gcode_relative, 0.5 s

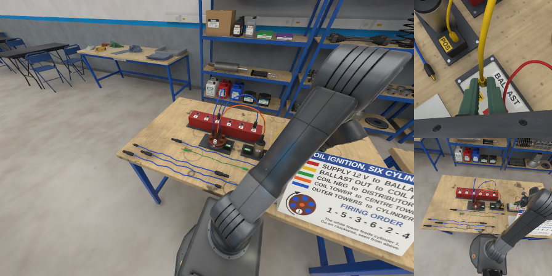R 513 -230 115, 23 43 -87, 87 -50 -2, 11. Base. Head 22 44. Camera -92 29 658, 67 26 -70, 37 -93 0

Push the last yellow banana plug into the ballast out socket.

G91 G1 X0.2 Y-5.4 Z-19.1 A3.8 B-3.5 C-0.4 S0.0
